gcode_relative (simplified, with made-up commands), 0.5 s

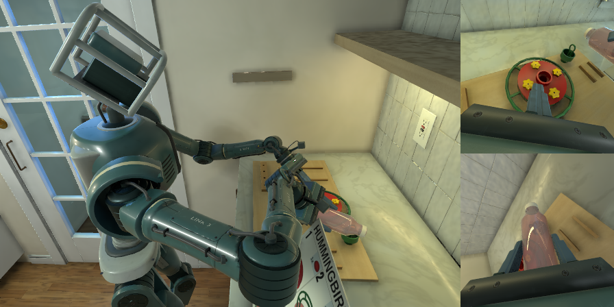R 541 -244 138, 71 -12 -69, -63 -55 -55, 57. L 617 -38 86, 42 -70 -58, -86 -51 0, 0. Base. Camera 134 -697 687, 23 83 -50, 95 -30 -6

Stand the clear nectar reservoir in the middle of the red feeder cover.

T1 G91 G1 X35.2 Y59.2 Z41.4 A33.6 B6.0 C-21.3 S50.8
